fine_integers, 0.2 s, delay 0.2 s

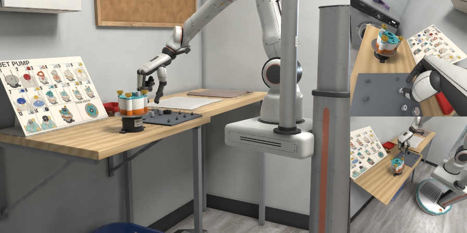R 539 218 937, 1 4 -100, 41 91 5, 8, tips 21 45 177, 22 88 178, 9 62 106, -14 57 94, -30 56 85. Base. Camera -777 1357 1174, 71 -68 -18, -70 -72 -2
53913,21758,93651,6643,30686,722,825,2119,4520,17665,2181,8771,17777,923,6178,10556,-1419,5730,9362,-3042,5554,8492,0,0,0

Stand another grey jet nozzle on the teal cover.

54435,21084,90998,6757,30581,688,827,2075,4539,17629,2147,8788,17774,915,6177,10566,-1424,5732,9381,-3011,5556,8493,-4,-4,1
